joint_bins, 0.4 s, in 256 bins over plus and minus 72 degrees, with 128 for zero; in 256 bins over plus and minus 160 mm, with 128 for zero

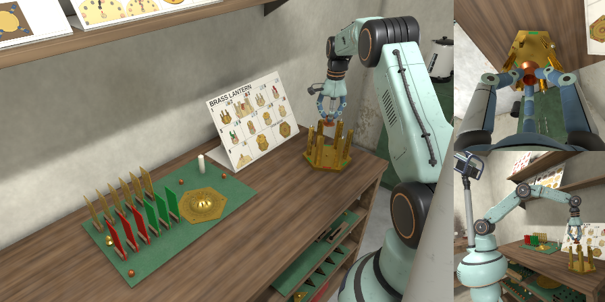R joints 44 47 65 4 67 11, 449 -440 1010, -2 1 -100, 55 -83 -2, 22, tips 0 -18 146, 16 9 146, -18 10 146. Torso joints 312. Base. Camera -53 526 1587, 61 -55 -57, -69 -72 -5

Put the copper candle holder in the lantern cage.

130 133 121 128 129 128 13 128 128 128 128 128 128 127 127 128 128 128 128 128
